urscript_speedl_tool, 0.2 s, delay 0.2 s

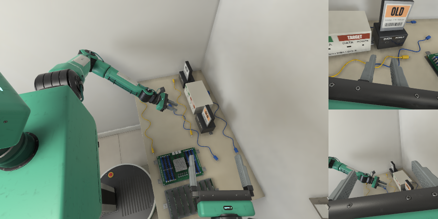R 132 424 105, -1 7 100, 100 -1 1, 110. L 73 883 554, 87 47 -12, -14 0 -99, 29. Base. Camera 1019, 0 85 52, 100 0 0

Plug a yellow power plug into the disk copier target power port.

speedl(in_tool([0.000, 0.000, 0.000, 0.00, 0.00, 0.00]), a=5) # right
rq_move(0) # right
speedl(in_tool([-0.008, 0.022, 0.074, -0.59, 0.05, 0.29]), a=5) # left
rq_move(188) # left
set_base([0.000, 0.000, 0.00])
